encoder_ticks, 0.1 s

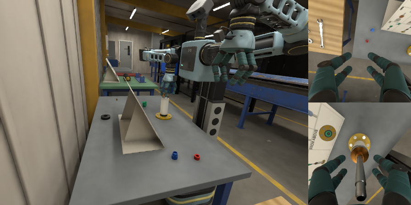R joints 86 12 -95 129 -96 89 84, 231 14 177, 0 -2 -100, -83 -55 1, 63, tips 19 -40 131, 19 39 131, -19 39 131, -19 -39 131. L joints 73 130 -54 122 -68 102 -81, 220 499 350, 1 0 -100, 20 -98 0, 36, tips 19 26 131, 19 -26 131, -19 -26 131, -19 26 131. Torso joints 705. Base. Camera 549 858 401, -25 -92 -31, -97 24 6
3025,2189,967,3518,951,3058,3000,63,19,-40,131,19,39,131,-19,39,131,-19,-39,131,2879,3527,1429,3439,1269,3210,1131,36,19,26,131,19,-26,131,-19,-26,131,-19,26,131,705,0,0,2048

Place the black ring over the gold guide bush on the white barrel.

3061,2189,1040,3523,1028,3097,3002,63,18,-40,131,19,40,131,-19,39,131,-19,-39,131,2879,3527,1429,3439,1269,3210,1131,36,19,26,131,19,-26,131,-19,-27,130,-19,25,131,705,0,0,2048
